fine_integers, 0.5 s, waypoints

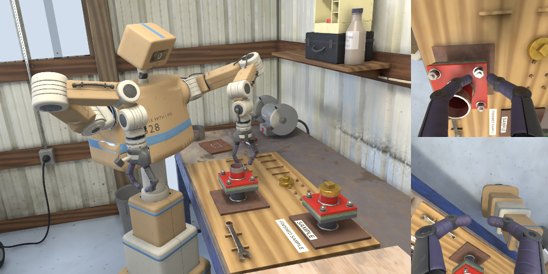R 301 -304 242, 0 1 -100, -100 0 0, 24, tips 0 -21 130, 0 20 130. L 345 210 158, 0 0 -100, 65 76 0, 24, tips 0 21 146, 0 -20 146. Base. Camera 1109 -952 740, -61 73 -32, 78 62 -7
30110,-30367,24186,-22150,22222,57,2441,0,-2079,13014,0,2021,13028,34490,20966,15772,-10862,-29468,-77,2410,0,2057,14647,0,-2012,14634,0,0,0

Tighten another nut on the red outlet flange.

30079,-30421,24184,-22193,22222,45,2450,0,-2083,13006,0,2032,13020,34334,20842,14572,-10868,-29467,-74,2366,0,2066,14646,0,-2023,14629,0,-5,-9
